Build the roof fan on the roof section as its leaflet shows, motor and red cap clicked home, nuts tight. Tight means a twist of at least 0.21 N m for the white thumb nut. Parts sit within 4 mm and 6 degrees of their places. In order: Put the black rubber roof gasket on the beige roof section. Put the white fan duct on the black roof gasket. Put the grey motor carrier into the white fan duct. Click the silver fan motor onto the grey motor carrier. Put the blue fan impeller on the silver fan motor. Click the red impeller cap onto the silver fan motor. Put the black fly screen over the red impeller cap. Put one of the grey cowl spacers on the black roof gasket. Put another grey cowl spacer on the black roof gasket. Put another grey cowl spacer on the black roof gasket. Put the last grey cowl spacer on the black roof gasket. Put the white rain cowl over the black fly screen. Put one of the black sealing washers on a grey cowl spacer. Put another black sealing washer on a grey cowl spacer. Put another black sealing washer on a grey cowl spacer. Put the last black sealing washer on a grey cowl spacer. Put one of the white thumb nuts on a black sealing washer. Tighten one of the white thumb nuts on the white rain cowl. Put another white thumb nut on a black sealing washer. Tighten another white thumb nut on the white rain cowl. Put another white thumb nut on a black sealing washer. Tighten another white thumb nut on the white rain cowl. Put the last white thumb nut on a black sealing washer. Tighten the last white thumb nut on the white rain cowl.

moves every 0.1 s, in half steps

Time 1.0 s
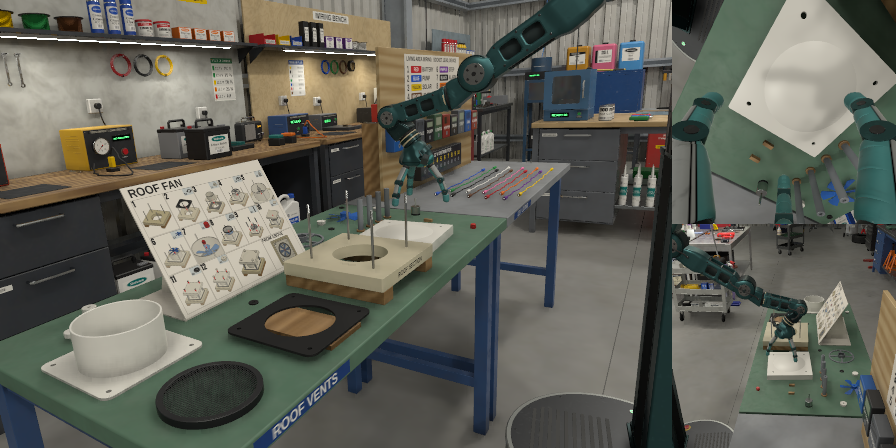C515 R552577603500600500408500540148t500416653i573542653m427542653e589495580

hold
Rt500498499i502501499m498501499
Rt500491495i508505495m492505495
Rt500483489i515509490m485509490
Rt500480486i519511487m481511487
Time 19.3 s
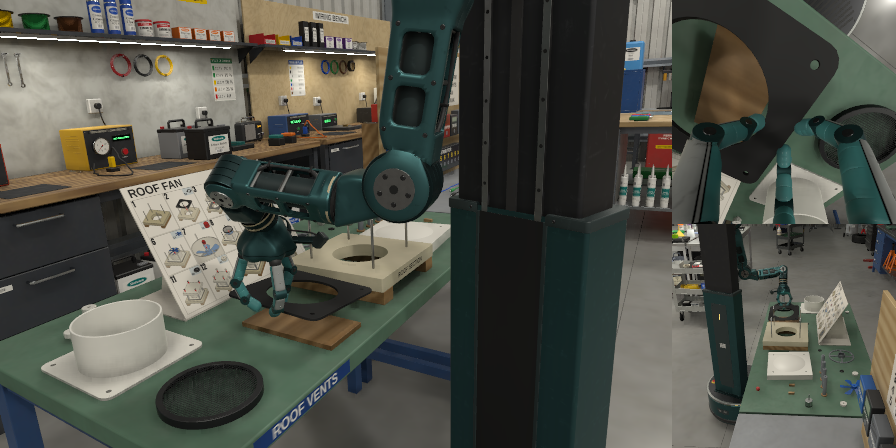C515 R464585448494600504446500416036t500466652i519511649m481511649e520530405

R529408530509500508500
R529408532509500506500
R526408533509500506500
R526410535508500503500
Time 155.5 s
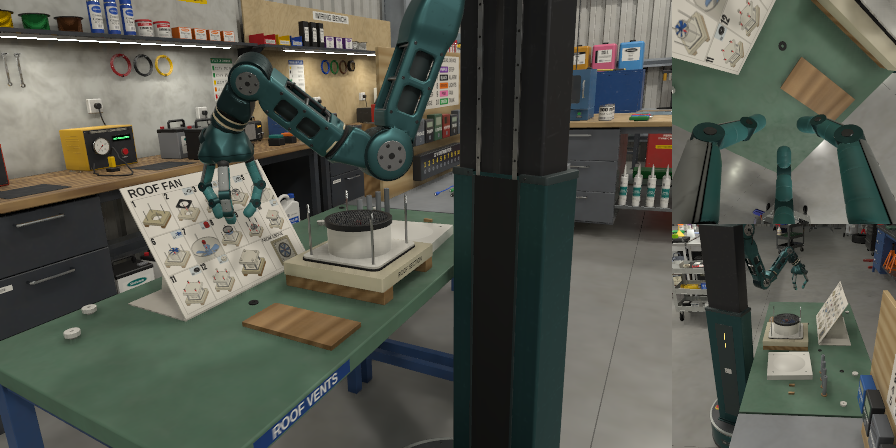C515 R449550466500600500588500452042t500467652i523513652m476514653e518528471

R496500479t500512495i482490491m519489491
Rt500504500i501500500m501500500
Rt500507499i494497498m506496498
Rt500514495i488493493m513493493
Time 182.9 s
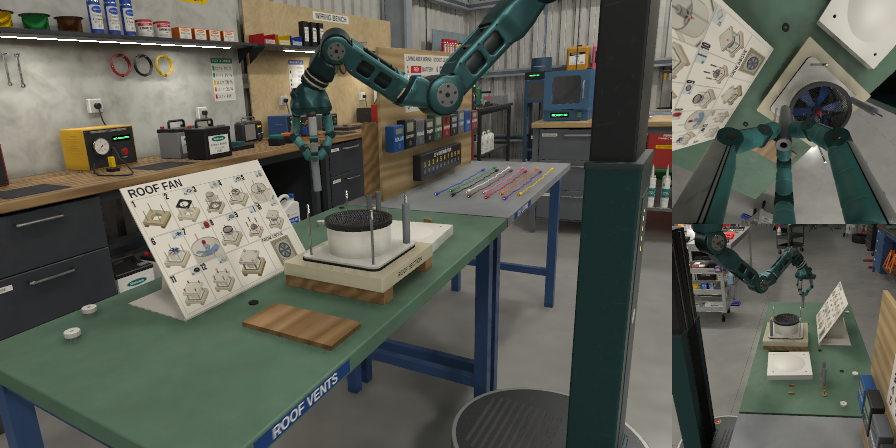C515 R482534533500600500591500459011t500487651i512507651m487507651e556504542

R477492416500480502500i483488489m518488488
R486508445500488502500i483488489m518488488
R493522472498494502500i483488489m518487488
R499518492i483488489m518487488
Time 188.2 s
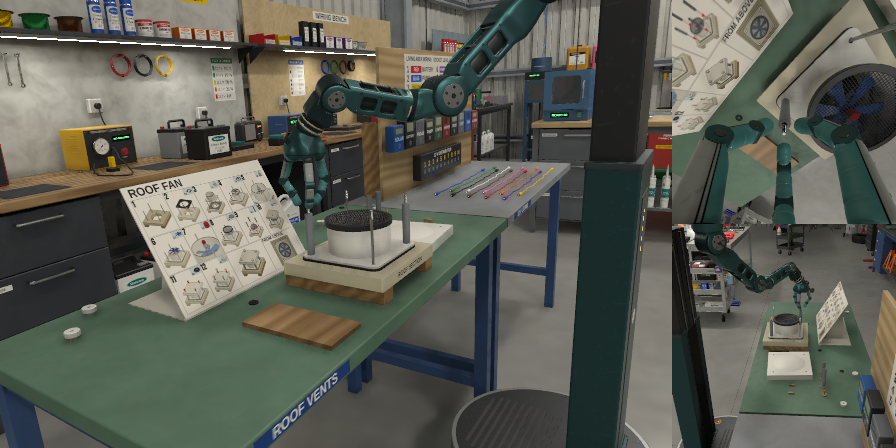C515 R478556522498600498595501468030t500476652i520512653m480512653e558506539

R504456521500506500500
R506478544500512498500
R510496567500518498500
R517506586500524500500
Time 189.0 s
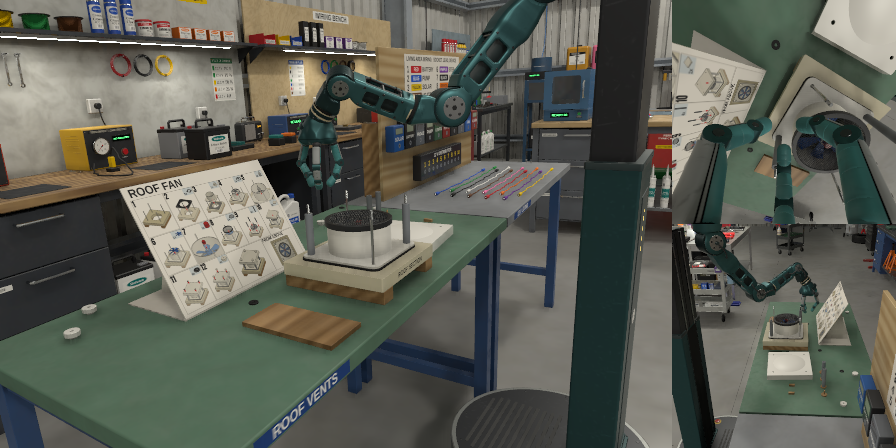C515 R486553553498600498580500441034t500475652i522513653m478512653e564514552

R533520598502532498500
R535520596500532498500
R535518596500534500500
R537518596502534500500
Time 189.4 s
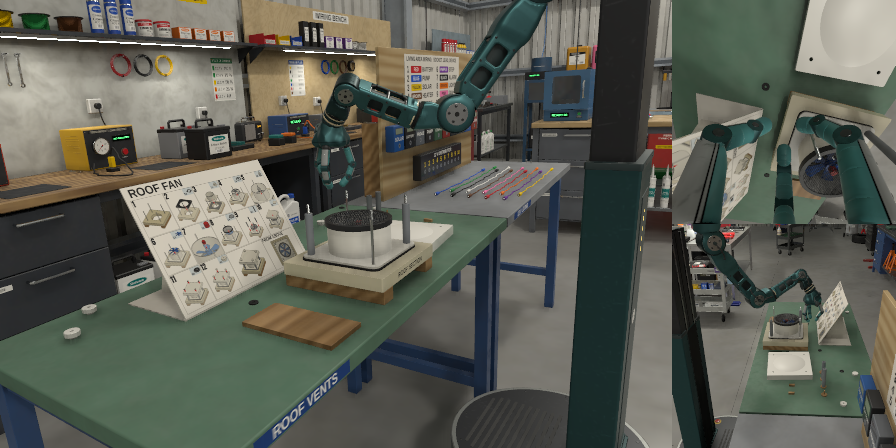C515 R493558574498600499563500422034t500475652i522513653m478512653e569518560

R535518596502534498500
R535520596500536498500
R535520596500536498500
R535522596500536498500
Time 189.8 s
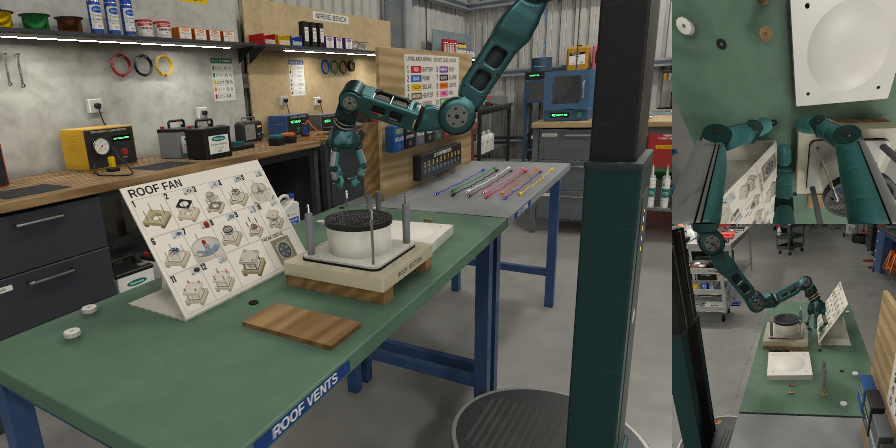C515 R501562595499600499540500408034t500475652i522513653m478512653e572519567

R535520596502536500500
R535518596502534500500
R535520596500534498500
R538520594500536498500
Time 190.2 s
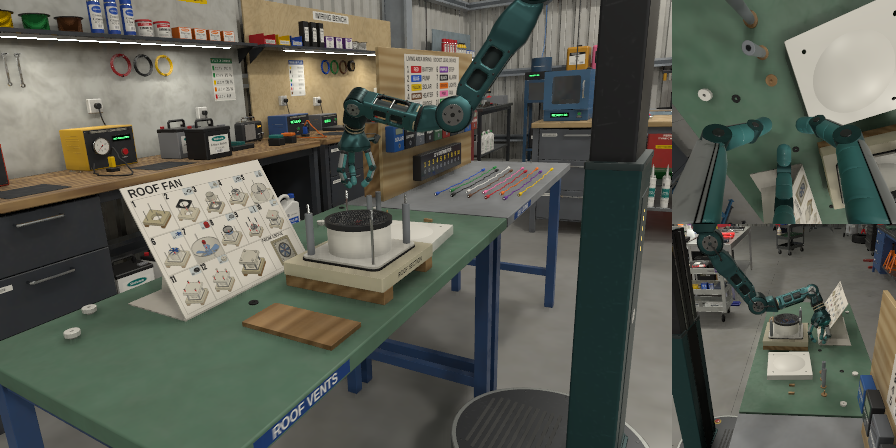C515 R509567617499600499514499401034t500475652i522513653m478512653e573518576

R538518592502536500500
R537516584502530500500
R534516571500526498500
R524518547500518498500
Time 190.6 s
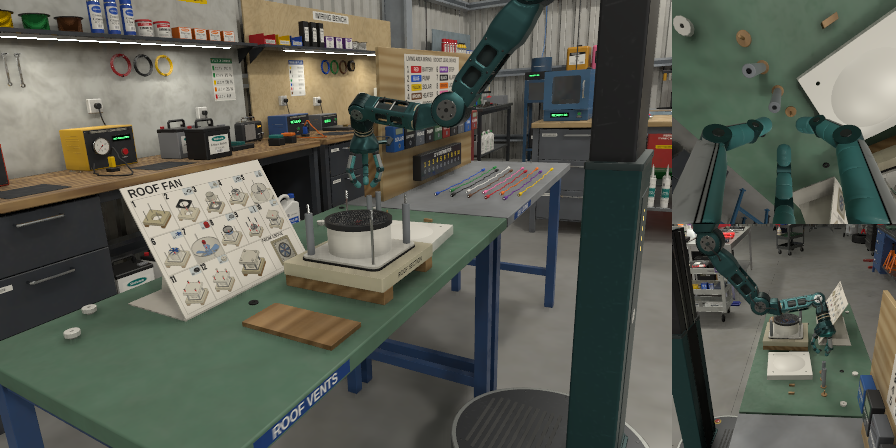C515 R517570634499600500492499400034t500475652i522513653m478512653e573515584

R512518525502510500500
R504512509
hold
R500500498
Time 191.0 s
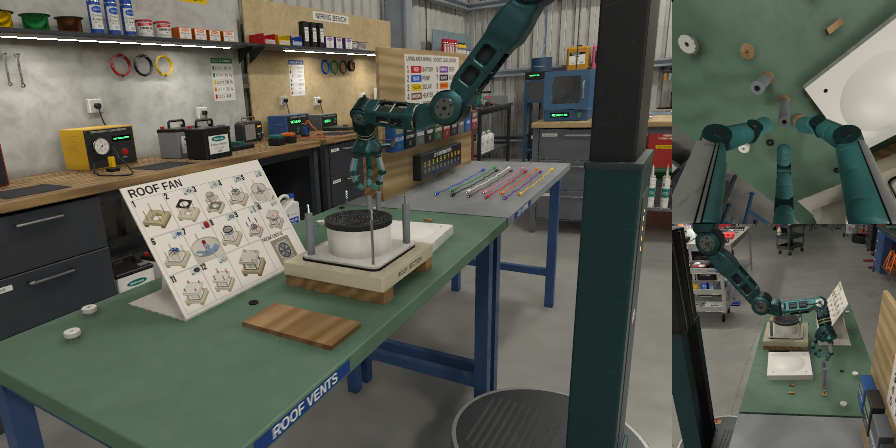C515 R519573639499600500485500401034t500475652i522513653m478512653e573515586

hold
R500502500
R502514500500500498500
R502528500
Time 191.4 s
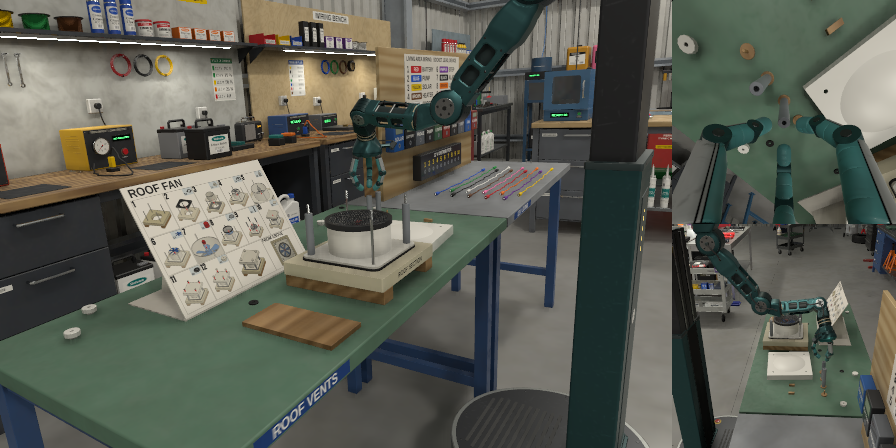C515 R519574639499600500485500401034t500475652i522513653m478512653e573515586

R500536502
R500538502
R500534500
R500528500
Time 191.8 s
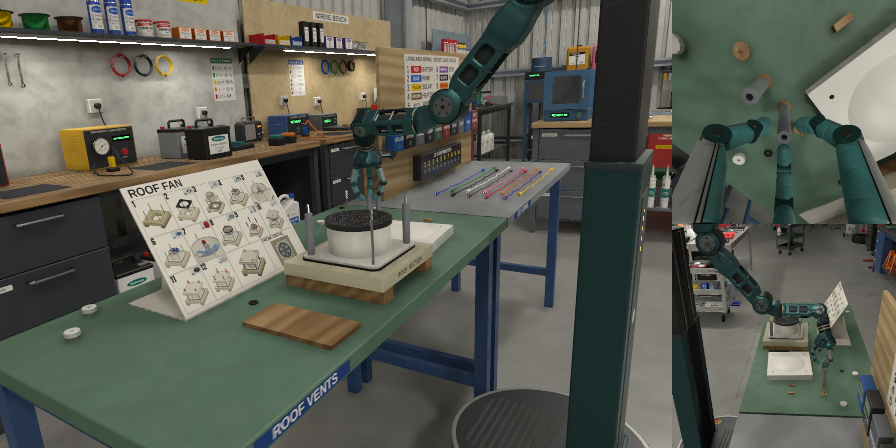C515 R519582639500600500485500401034t500475652i522513653m478512653e572514587

R500516500
hold
hold
Rt500502500i497498500m503498500
Rt500508500i493496500m508495500
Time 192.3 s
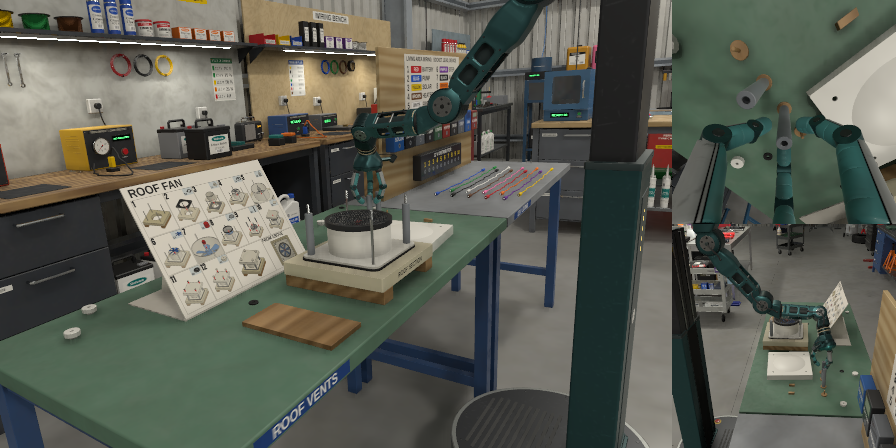C515 R519584639500600500485500401033t500475652i521512653m479512653e572514587

Rt500511500i490494500m510494500
Rt500503499i496498498m505497498
Rt500508497i488493495m512493494
Rt500503500i499500500m501499500
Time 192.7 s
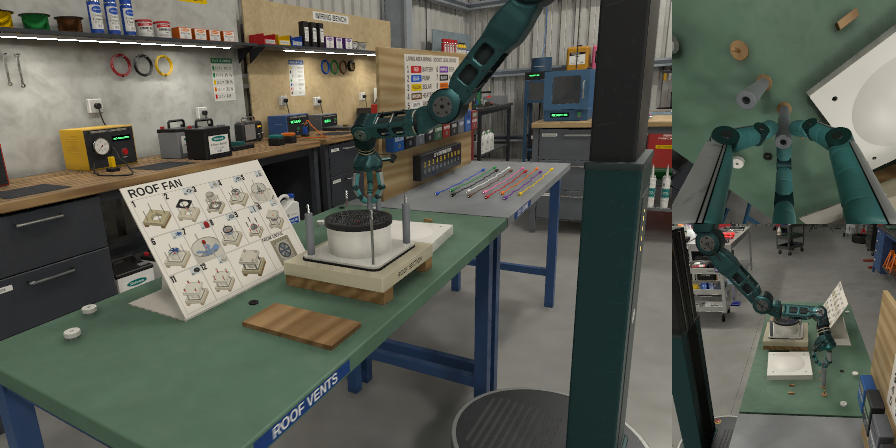C515 R519584639500600500485500401015t500483651i513508651m487507651e572514587

Rt500505499i494496498m507496498
Rt500511495i487492492m514492492
Rt500516491i479488486m521488486
hold
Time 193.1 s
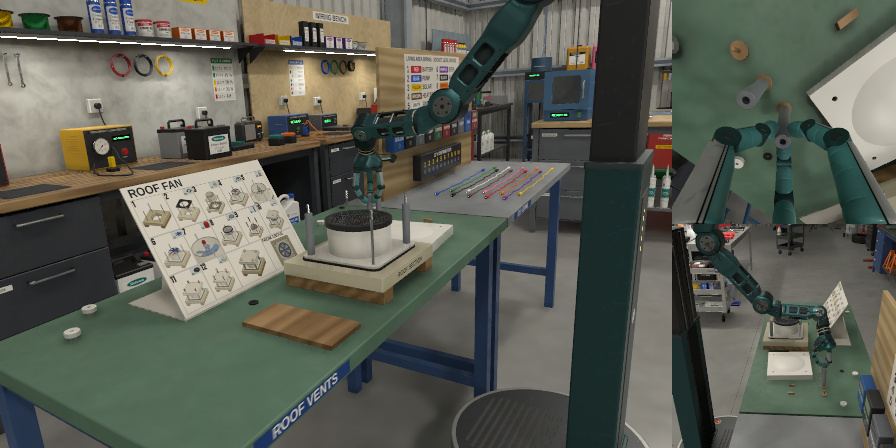C515 R519584639500600500485500401011t500484652i512507651m489506651e572514587

Ri481489488m519489487
hold
hold
R500480500
R501456496
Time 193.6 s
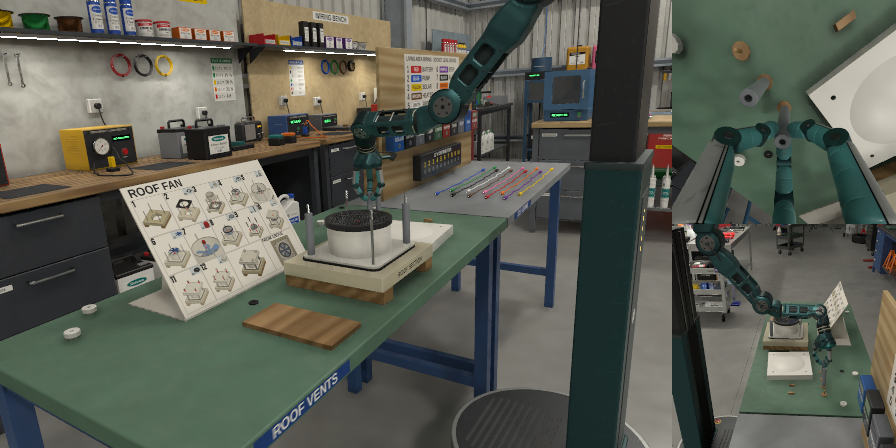C515 R519581639500600500485500401011t500484652i511507651m489506651e572514587

R500442478500494500500
R498436453498486500500
R497446426498480500500
R497460408500474498500
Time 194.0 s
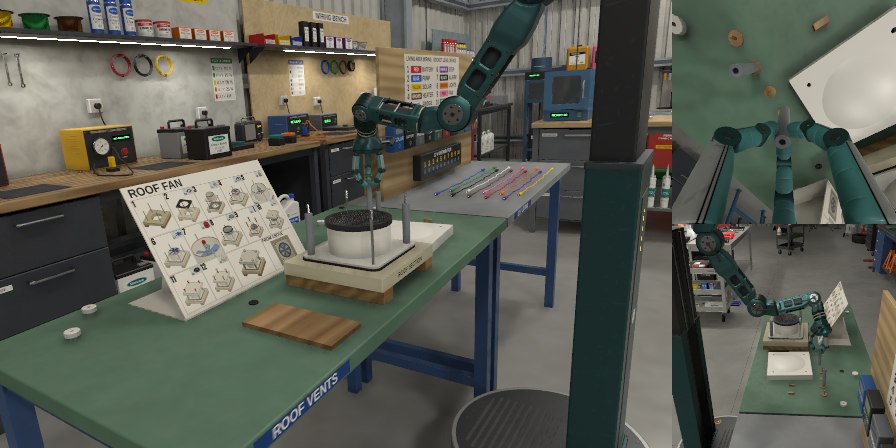C515 R519569627500600500497500400011t500484652i511507651m489506651e576519580

R496466398500470498500
R496466398498468500500
R496466400498466500500
R496466400498466500500
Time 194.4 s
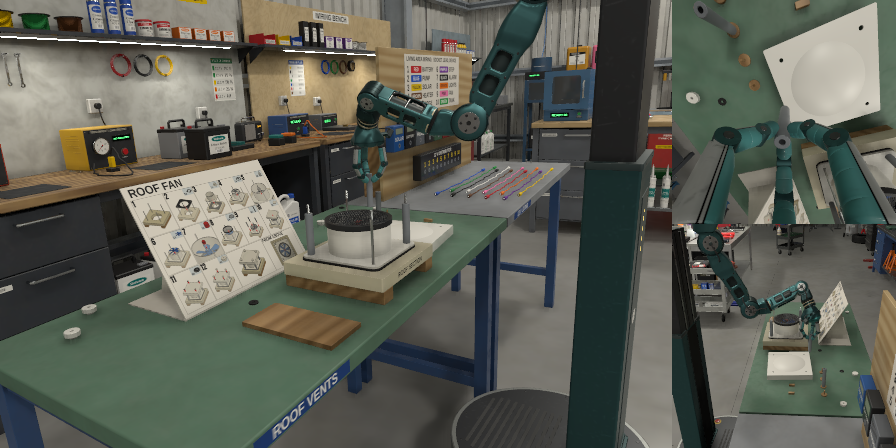C515 R518561604500600501522501402011t500484652i511507651m489506651e582524570

R496466398498466500500
R496466398498466498500
R496468402498464498500
R495468404498464500500t500516491i483489489m518489488
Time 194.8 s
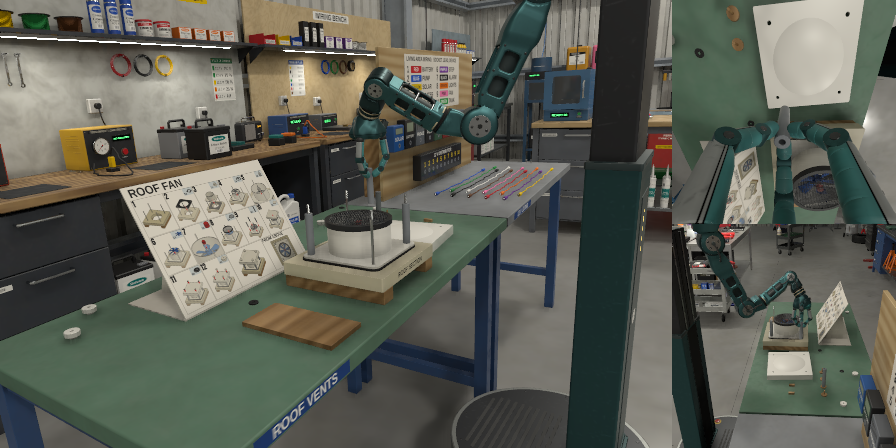C515 R517554582500600501547501412011t500484652i511507651m489506651e584525562

R495468406498466500500
R497468408498466500500
R495468406498464500500
R495468404500464500500
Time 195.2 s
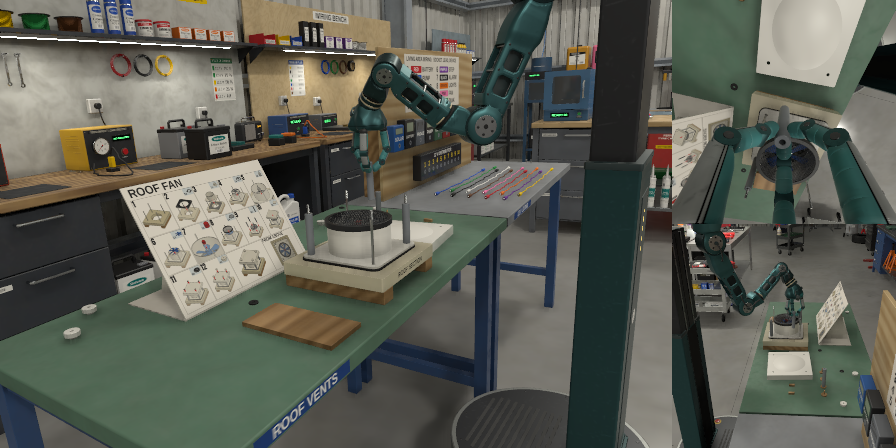C515 R516547561500600501569500427011t500485652i512507651m489506651e584525556

R495468404500464500500
R497470406498466500500
R497476416498470500500
R497480426498472500500
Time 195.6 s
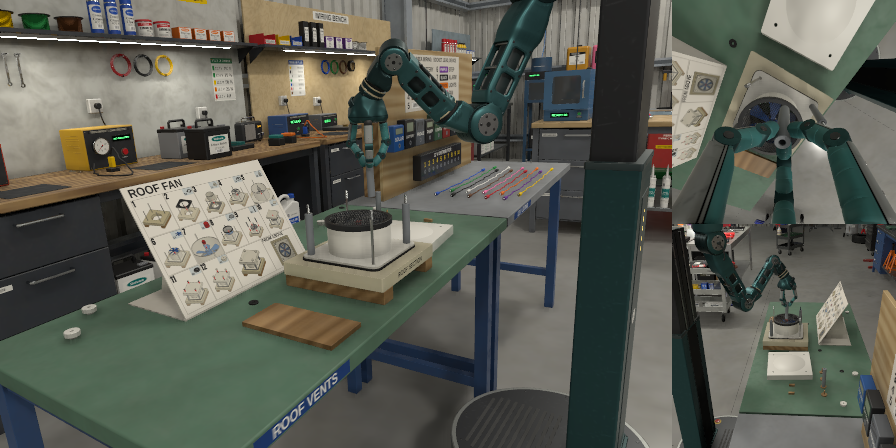C515 R515541542500600501584501446011t500485652i512507651m489506651e581523548

R496480422498472500500
R496478410498468500500
R498476402500466500500
R496476398500466500500
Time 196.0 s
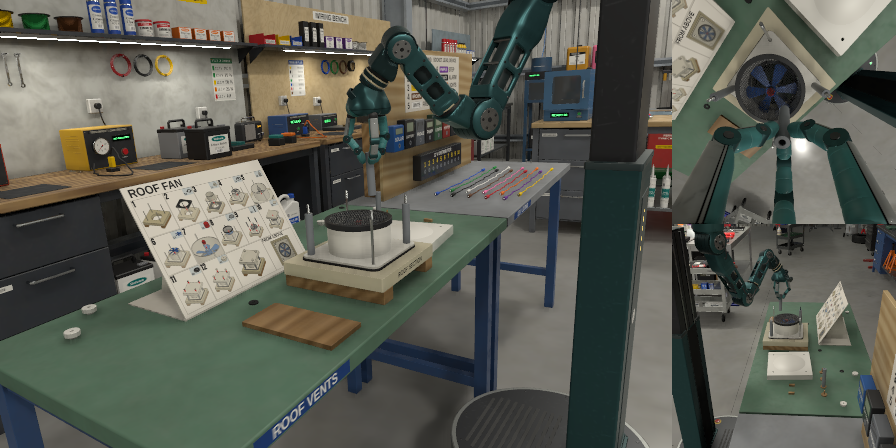C515 R515536524500600501594500466011t500485652i512507651m489506651e578520540

R496478398498466500500
R496480402498468500500i483489489m517488488
R497488414498474500500i483489489m517488488
R498500433498480500500i483489489m517488488
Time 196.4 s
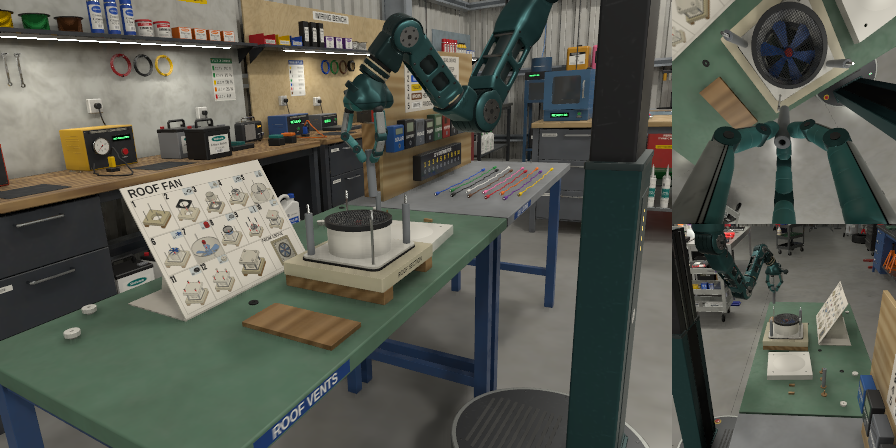C515 R514533501500600501600500490011t500485652i512507651m489506651e575515530

R499514459498488500500i483489489m517488488
R499522482498494502500i483489489m517488488
R499516496i483489489m517488488
R500506500i483489489m517488488
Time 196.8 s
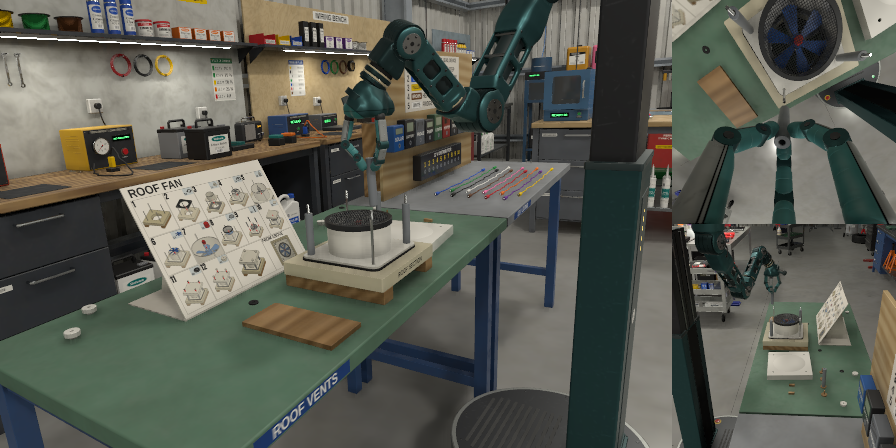C515 R514536497500600500600500495011t500485652i512507651m489506651e575515529

Ri483489489m517488488
Ri483488489m517488488
R500500502i483488489m517488488
R499502504502500502500i483488489m517488488
R499506508501500504500i483488489m517488488
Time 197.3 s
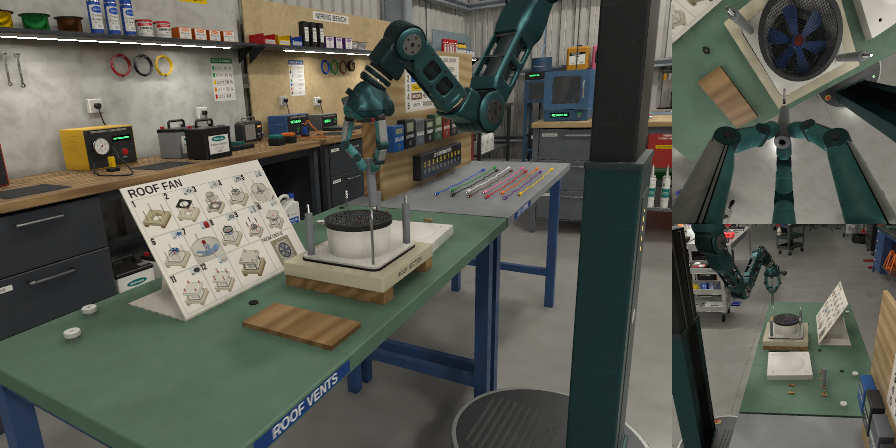C515 R514536497499600500600501495011t500485652i512507651m489506651e576516529

R498506510501500504500i483488489m517488488
R498506510501500504500i483488489m517488488
R499508506i483488489m517488488
R500510502t500517491i483488489m517488488
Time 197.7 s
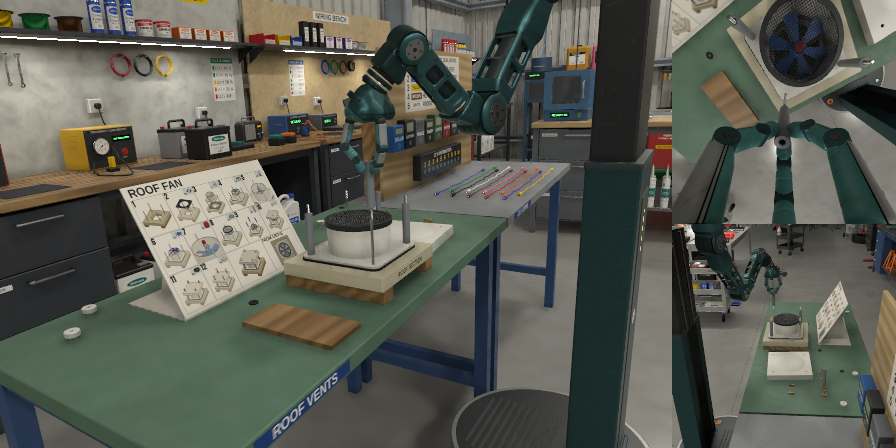C515 R513538499496600501600504495011t500485652i512507651m489506651e578517530

R500512500i483488489m517488488
R502512500i483488489m517488488
R502512500i483488489m517488488
R500510500i483488489m517488488
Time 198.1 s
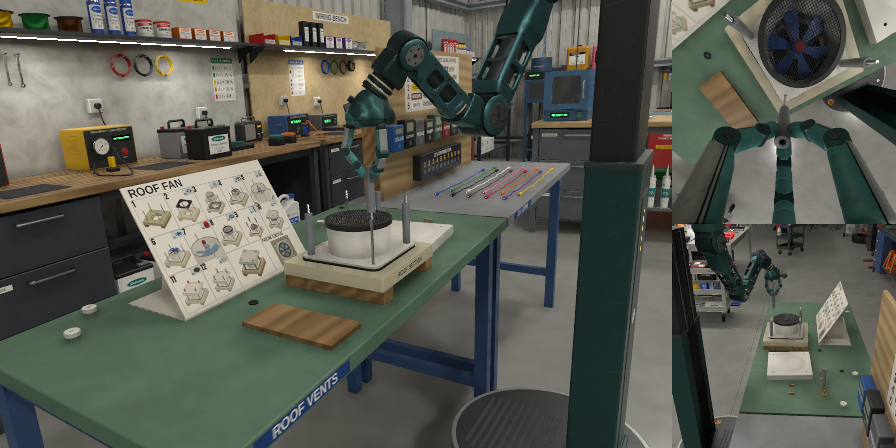C515 R513541499496600501600504495011t500485652i512507651m489506651e579518531

R500508500i483488489m517488488
Ri483488489m517488488
Ri483488489m517488488
Ri483488489m517488488
Ri484488489m517488488
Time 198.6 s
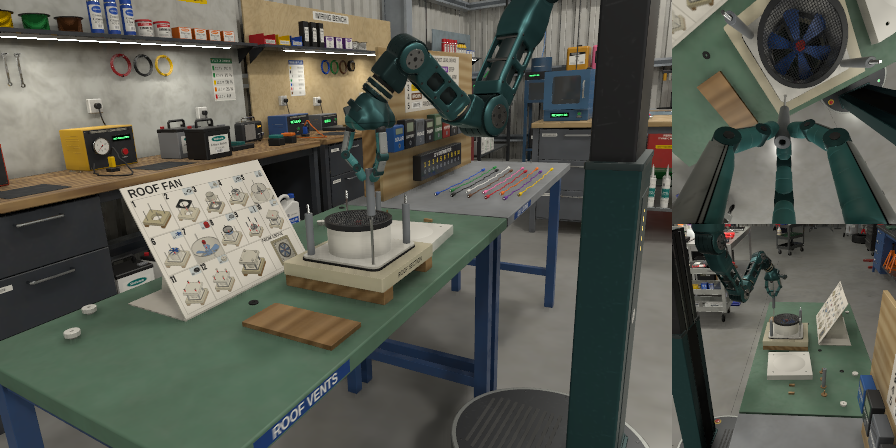C515 R513542499496600501600504495011t500485652i512507651m489506651e579518531

R500510500i484488489m517488488
R500528500i484488489m517488488
R500544500i484488489m517488488
R500556500i484488489m517488488
